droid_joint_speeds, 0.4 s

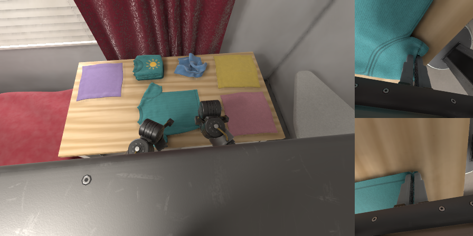R joints 1 6 -32 102 33 -98 90, 382 -157 864, 4 0 -100, -100 0 -4, 5. L joints -3 5 -43 105 13 -95 -34, 318 60 865, 6 -5 -100, -91 -42 -3, 5. Torso joints 945. Base. Camera 108 -6 1618, 40 -4 -91, -9 -100 0

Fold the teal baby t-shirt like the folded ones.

[0.02, -0.02, 0.02, -0.02, -0.01, -0.02, -0.02, 1.00, 0.00, -0.01, 0.02, -0.01, 0.00, 0.00, -0.01, 0.94, 0.000, 0.000, 0.000, 0.000]
